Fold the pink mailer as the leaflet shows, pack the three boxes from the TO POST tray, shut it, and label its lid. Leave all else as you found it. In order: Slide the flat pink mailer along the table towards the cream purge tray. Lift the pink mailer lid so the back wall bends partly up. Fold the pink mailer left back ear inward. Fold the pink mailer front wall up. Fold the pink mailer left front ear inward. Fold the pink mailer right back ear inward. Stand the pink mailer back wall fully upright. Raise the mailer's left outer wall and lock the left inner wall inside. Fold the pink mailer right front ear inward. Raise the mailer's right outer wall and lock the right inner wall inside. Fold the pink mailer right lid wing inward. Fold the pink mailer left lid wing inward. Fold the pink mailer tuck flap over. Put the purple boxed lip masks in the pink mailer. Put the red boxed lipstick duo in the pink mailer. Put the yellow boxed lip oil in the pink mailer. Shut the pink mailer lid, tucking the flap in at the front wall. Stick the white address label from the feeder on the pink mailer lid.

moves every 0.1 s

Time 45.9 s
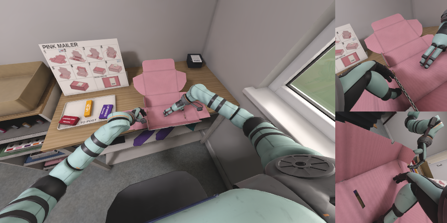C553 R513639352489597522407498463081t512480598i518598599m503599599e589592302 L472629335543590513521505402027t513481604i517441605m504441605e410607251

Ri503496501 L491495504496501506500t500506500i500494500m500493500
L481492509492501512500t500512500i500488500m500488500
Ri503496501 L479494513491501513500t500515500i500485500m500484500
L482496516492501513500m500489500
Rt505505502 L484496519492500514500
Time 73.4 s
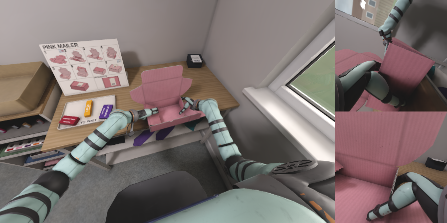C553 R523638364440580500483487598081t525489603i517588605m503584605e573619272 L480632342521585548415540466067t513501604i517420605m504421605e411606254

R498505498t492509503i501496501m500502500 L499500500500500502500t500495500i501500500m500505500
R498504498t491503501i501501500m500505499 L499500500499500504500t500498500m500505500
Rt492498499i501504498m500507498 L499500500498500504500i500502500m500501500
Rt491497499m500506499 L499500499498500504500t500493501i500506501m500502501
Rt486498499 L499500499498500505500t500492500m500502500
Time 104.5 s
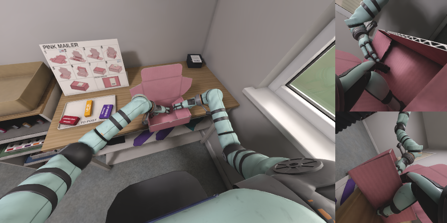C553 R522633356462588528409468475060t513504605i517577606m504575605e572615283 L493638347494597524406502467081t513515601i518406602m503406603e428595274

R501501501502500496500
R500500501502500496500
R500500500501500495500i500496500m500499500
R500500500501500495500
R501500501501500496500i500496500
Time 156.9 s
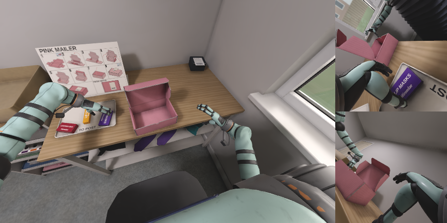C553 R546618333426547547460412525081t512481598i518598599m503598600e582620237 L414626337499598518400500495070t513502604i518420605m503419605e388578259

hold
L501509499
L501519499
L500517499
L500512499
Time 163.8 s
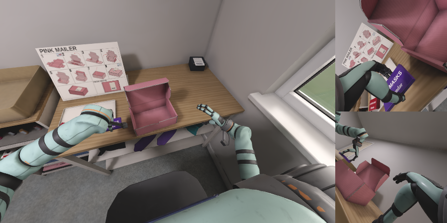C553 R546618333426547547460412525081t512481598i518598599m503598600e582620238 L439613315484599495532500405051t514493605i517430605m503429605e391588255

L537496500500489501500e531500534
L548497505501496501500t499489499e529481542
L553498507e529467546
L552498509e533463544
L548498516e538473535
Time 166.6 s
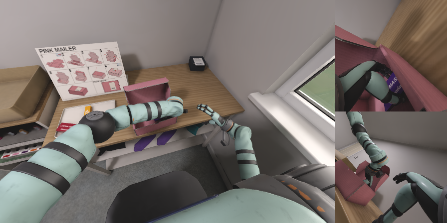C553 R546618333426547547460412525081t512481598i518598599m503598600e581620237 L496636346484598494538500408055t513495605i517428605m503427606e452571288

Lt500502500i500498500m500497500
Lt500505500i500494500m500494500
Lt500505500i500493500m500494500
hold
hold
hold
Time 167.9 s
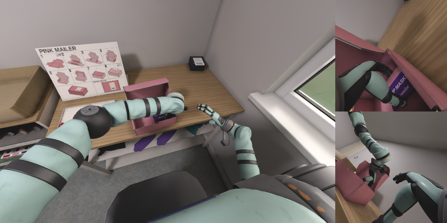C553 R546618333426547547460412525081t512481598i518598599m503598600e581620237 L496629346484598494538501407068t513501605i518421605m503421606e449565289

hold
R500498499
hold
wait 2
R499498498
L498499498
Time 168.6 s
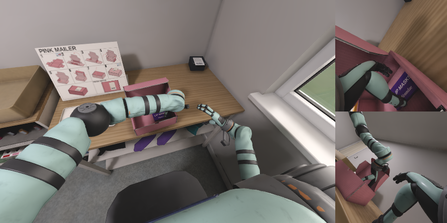C553 R546618333426547547460412525081t512481598i518598599m503598600e581620237 L496627346484598494538500407068t513501605i518421605m503421606e449565290

hold
hold
hold
Rt500504503i500495503m500496503 L501486496t500499500
L502473493t500495501i500503501m500501500
Ri500495503m500495503 L502469492t500498500i500502500m500502500
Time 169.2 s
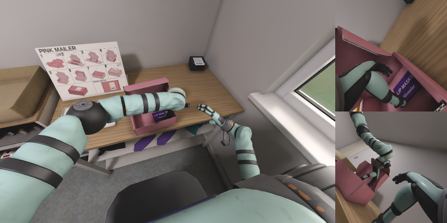C553 R546618333426547547460412525081t512483600i518594601m503596602e581620237 L496622345484598494538500407066t513500605i518421606m503421606e447562290

Rt501504502i500495503m500495503 L499471490t500498500i500501500m500501500
Rt500507503i500495502m500495502 L485480481t500495500i500502500m500501500
Ri500495502m500495501 L469490472t500500499i500500499m500501500
Rt500505502i500496502m500495501 L461495467t500499500i500501500
Rt500504501i500498501 L460495466t500502500
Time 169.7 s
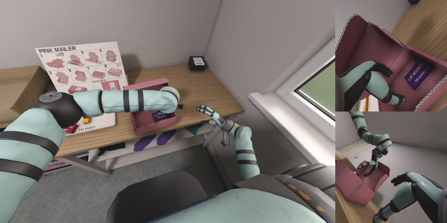C553 R546618333426547547460412525081t512491604i518588605m504588605e581620237 L486613333484599495538501407061t513497604i517423605m503423606e431556291

Ri500496501m500494500 L461495467
Rt500506501i500496501m500495500 L461496468
Rt500506500i500497500m500495500 L458497472
Rt500505500i500500499m500495500 L454498476
Rt500504500i500502499m500495500 L452499479499499500500
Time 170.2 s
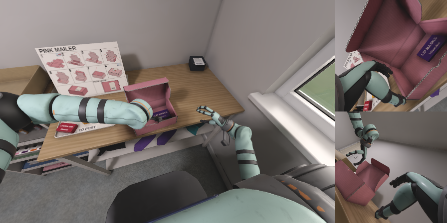C553 R546618333426547547460412525069t513499605i517579607m504581605e581620237 L463611318484599495538501407062t513498605i517424606m503423606e407551284

Rt500504500i500503498m500495500 L452500481499500500500
Rt500505500i500504498m500495500 L452501490499504501500
Ri500508498m500495500 L451501499499508501500
Rt500504500m500495500 L450500503500510500500
Rt500504500m500495500 L451500503500511500500
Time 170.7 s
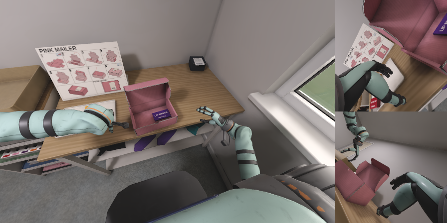C553 R546618333426547547460412525062t513504605i517584606m504573605e582620237 L437612314484599496528500404062t513498605i517424606m503423606e383551264

Rt500504500m500495500 L451501503500511501500
Rt500504500m500495500 L452501503500510501500
Rt500504500m500495500 L452500503500510500500
Rt500504500m500495500 L452500503500511500500
Rt500504500m500495500 L452500503500511500500
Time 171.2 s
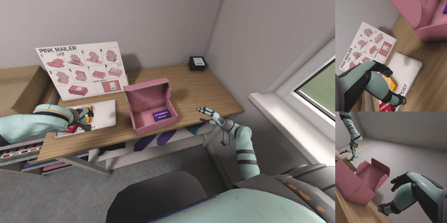C553 R546618333426547547460412525054t513510605i517587605m504566605e582620237 L410613316483599499508500400062t513498605i517424606m503423606e371547241

Rt500504500m500495500 L452500504500511500500
Rm500495500 L453502504500510500500
Rt500503500m500495500 L454506503500508500500e497492486
Rt500503500m500495500 L455512503500505500500e499497494
Rt500503500m500495500 L457517503
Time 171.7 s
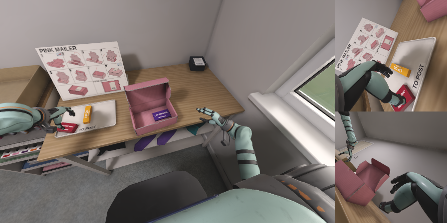C553 R546618333426547547460412525045t513514605i517587605m504558605e582620237 L383617319483599501491500400062t513498605i517424606m503423606e368543231

Rt500503500m500495500 L458520503501501501500
R500499499t500503500m500495500 L461519503
Rt500503500m500495500 L477511502
Rt500503500m500495500
Rt500503500m500495500 L501498499
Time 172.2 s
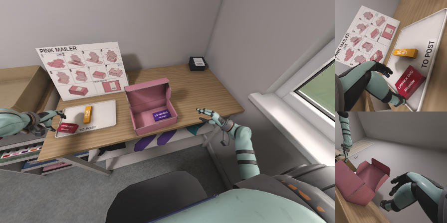C553 R546618333426547547460412525038t513518605i517587605m504551605e582620237 L368625320483599502491501400062t513498605i517424606m503423606e369546232

Rt500503500m500495500
Rt500504500m500495500
Rm500495500
R501499500t500504500m500496500 L502498500
Rt500504500 L503498500
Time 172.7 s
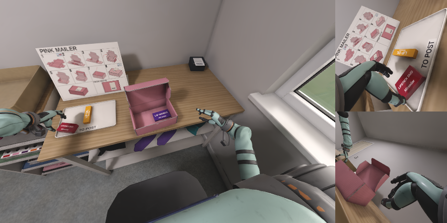C553 R546618333426547547460412525029t513523605i517587605m504543606e582620237 L368625321483598502491501400062t513498605i517424606m503423606e368546232

hold
Rt500504500
Rt500504500
Rt500504500
Rt500504500
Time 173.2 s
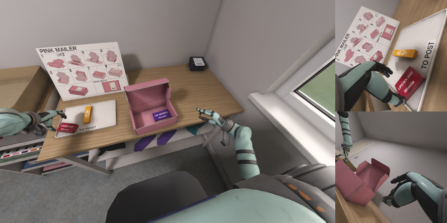C553 R546618333426547547460412525023t513529605i517587605m504542606e582620237 L368625321483598502491501400062t513498605i517424606m503423606e368546232

Rt500504500
Rt499504500
Rt499504500
Rt500505500
Rt500502499i500498500m500499499
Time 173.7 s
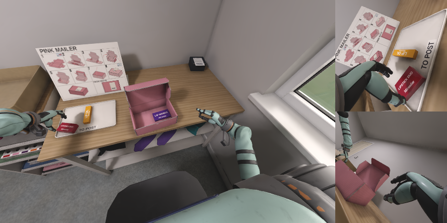C553 R546618333426547547460412525018t513534605i517587605m504542606e582620237 L368625321483598502491501400062t513498605i517424606m503423606e368546232

Rt501506497i500495501m500497498
Rt500502500i500498500m500499500
Ri500496499
Ri500496499
Ri500496500
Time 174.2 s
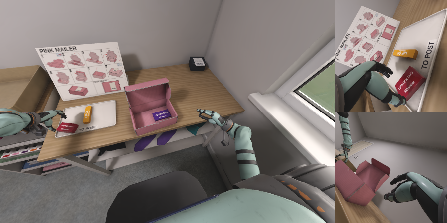C553 R546618333426547547460412525012t513536605i517579605m504542606e582620237 L368625321483598502491501400062t513498605i517424606m503423606e368546232

Ri500494500
Ri500494500
Ri500495500
Ri500494500
Ri500494500
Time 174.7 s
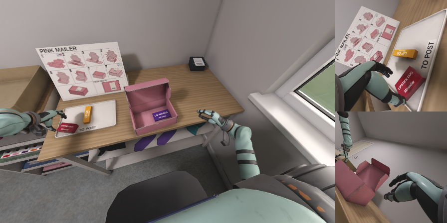C553 R546618333426547547460412525008t513536605i517571605m504542606e582620237 L368625321483598502491501400062t513498605i517424606m503423606e368546232

Ri501494500
Ri501495500
Ri500495500 L501500499
Ri500495500 L502508499500499500500
Ri500495500 L502517499500498500500
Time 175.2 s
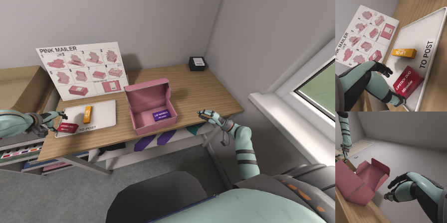C553 R546618333426547547460412525004t513536605i518563605m504542606e582620238 L368628321483598502492501400062t513498605i517424606m503423606e368547233

Ri500495500 L502517499
Ri500496500 L501512499
Ri500496500 L501510499
Ri500496500 L500509499
Ri500496500 L500505499
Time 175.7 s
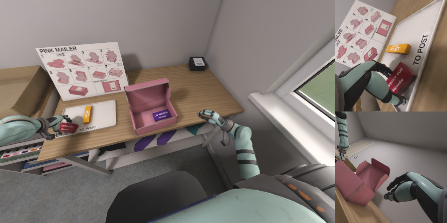C553 R546618333426547547460412525000t513536605i518557605m504542606e582620237 L368635320483599502492501400062t513498605i517424606m503423606e369552234

Ri500496500
Ri500496500
Ri500496500
Ri500495500 Lt500499500m500502500
Ri500495500 Lt500496500i500503500m500505500
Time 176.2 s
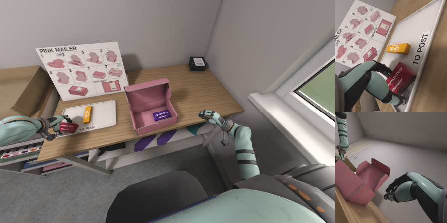C553 R546618333426547547460412525000t513536605i518550605m504542606e582620237 L368635320483598502492501400061t513497605i517424606m503424606e369553234

Ri500495500
Ri500495500 Lt500496500i500503500m500505500
Ri500495500 Lt500496500i500503500m500505500
Rt500501499i500495500 Li500503500m500505500
Rt500504498i500498499m500498499 Lt500496500i500503500m500505500
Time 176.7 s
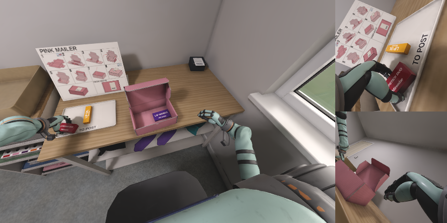C553 R546618333426547547460412525000t513536605i518545606m504542606e582620237 L368635320483598502492501400049t513492605i517429606m503431606e369553234

Ri500499499m500499499 Li500504500m500506500
Rt500503499i500499499 Lt500496500m500506500
Ri500500499 Lt500501500i500504500m500500499
Rt500504499i500501499 Li500505500
Ri500501499 Li500505500
Ri500501499 Lt500499500i500501500m500501500
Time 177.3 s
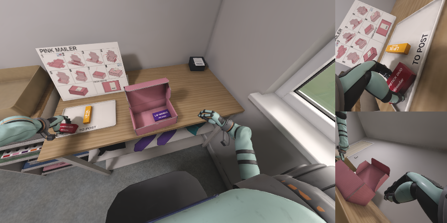C553 R546618333426547547460412525000t512535605i518543606m504542605e582620237 L368635320483598502492501400046t513493605i517434606m503433605e369553234

Ri500501499 Lt500494499i500502499m500502500
Rt501504499i500501499 Lt500489499i500505499m500504500
Ri500501499 Lt500488499i500507499
Ri500501499
Ri500501500 Lt501488499i500509499m500506499
Rt500503499
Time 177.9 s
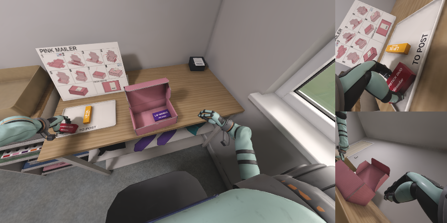C553 R546618333426547547460412525000t512535605i518543606m504542605e582620237 L368635320483598502492501400043t513490604i517435605m503435605e369553234

Li500508499
Ri500502500 L501497499
Ri500502500 L501492499
Ri500502500 L501484500
Ri500502500 L501469499
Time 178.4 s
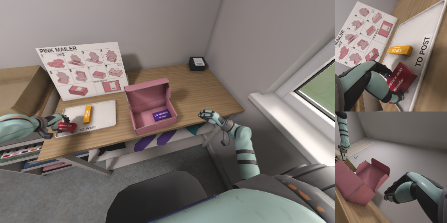C553 R546618333426547547460412525000t512535605i518543606m504542605e582620237 L368631320483598502492501400043t513491604i518435605m503435605e369551234

Ri500502500 L501456499
Ri500502500 L501468499
Ri500502500 L501487499
R501499500i500502500 L501497499
Ri500502500
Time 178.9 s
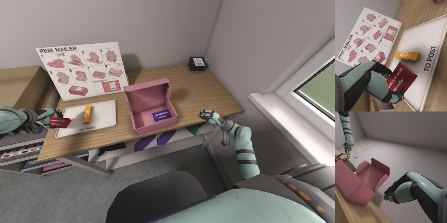C553 R546618334426547547460412525000t512535605i517543606m504542605e582620238 L368620320483598502492501400043t513491604i518435605m503435605e368544231

Ri501502500
Ri501502500
Ri500501500
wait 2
L515497498500497500500
Ri500502500 L537494495500492500500
Ri500502500 L550491493500489500500
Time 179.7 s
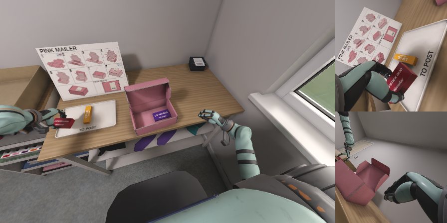C553 R546618333426547547460412525000t512535605i517543606m504542605e582620238 L376620319483598501498500400043t513491604i518435605m503435605e368544231

Ri500502500 L553490492500488500500e502502510
Ri501502500 L552490493500488500500e504504517
Ri501501500 L552491493500489500500e505506521
Ri500501500 L552492493500489499500e508508527
L552492492500488499500e512509533
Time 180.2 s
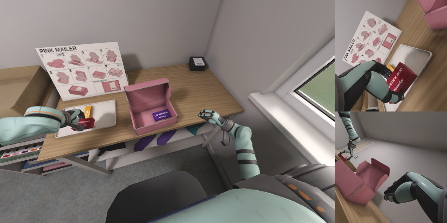C553 R546618333426547547460412525000t512535605i518543606m504542605e582620238 L405615315483598497520500402043t513491604i518435605m503435605e370547240

L552491492500489500500e516509538
Ri500502500 L552492493500489500500e521509542
Ri500502500 L552493496500491500500e527508545
Ri500502500 L552495499500494500500e533506546
Ri500502500 L553497503500496500500
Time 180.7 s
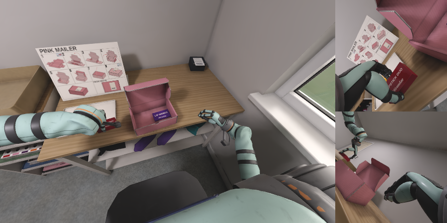C553 R546618333426547547460412525000t512535605i517543606m504542605e582620237 L434612313484598494537501407043t513491604i518435605m503435605e383551264

Ri500502500 L552497506
Ri501502500 L551498508
Ri501502500 L551498509
Ri500502500 L545498518
Ri500502500 L535499532
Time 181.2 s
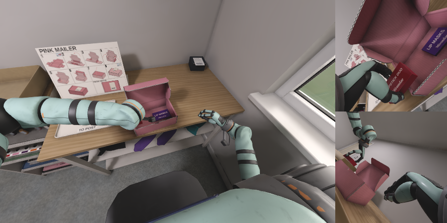C553 R546618333426547547460412525000t512535605i518543606m504542605e582620237 L462612320483598493539500408043t513491604i518435605m503435605e407552284

Ri500501500 L523509536
Rt501504499i500501499 L510524533
Ri500501499 L502537523
Ri500501499 L498546510501501499500
Rt500503499i500502500 L497538502
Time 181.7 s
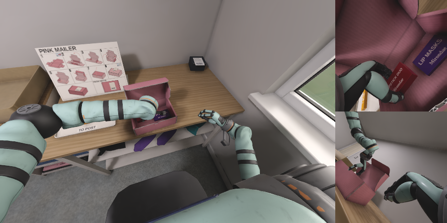C553 R546618333426547547460412526000t512535605i518543606m504542605e582620237 L469628334484598493538500408043t513491604i518435605m503435605e418565286

Ri500502500 L497521499
Ri500502500 L498510499
Ri500502500 L498507499
Ri500502500 L498504499
Ri500502500
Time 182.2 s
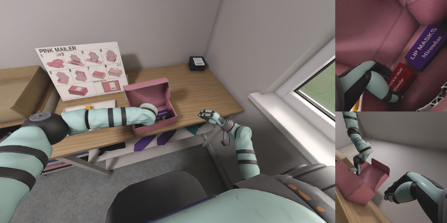C553 R546618333426547547460412525000t512535605i517543606m504542605e582620237 L468635335484598493538500407043t513491604i518435605m503435605e419570285

Ri501502500 L499499499
Ri501502500
Ri500502500
Ri500502500 Lt499488499m501505499
Ri500502500
R498498498i500501500 L498498498
hold
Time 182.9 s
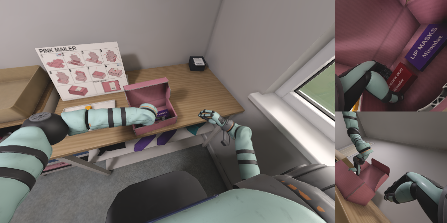C553 R546618333426547547460412525000t512535605i518543606m504542605e581620237 L468635334484599494538500408043t512491604i518435605m504435605e418570285

Ri500501500
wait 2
Ri500502500 Lt501488499
Ri500502500
Ri500502500
Ri500502500 Lt501494500i500503500m500503500
Ri500502500 Lt499500500i500501500m500501500
Ri500502500 Lt500501500i500499500m500499500
Ri500502500 Lt500501500i500498500m500498500
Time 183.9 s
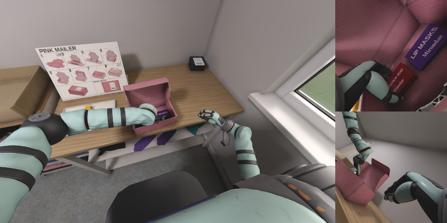C553 R546618333426547547460412525000t512535605i517543606m504542605e581620237 L468635334484599494538500407046t512493605i518434606m504434606e418570285

Ri501502500 Lt500501500i500497500m500497500
Ri501502500 Lt500502500i500497500m500497500
Ri500502500 Lt500507500i500492500m500491500
Ri500502500 L499499499t500505500
Ri500501500 Lt500502500
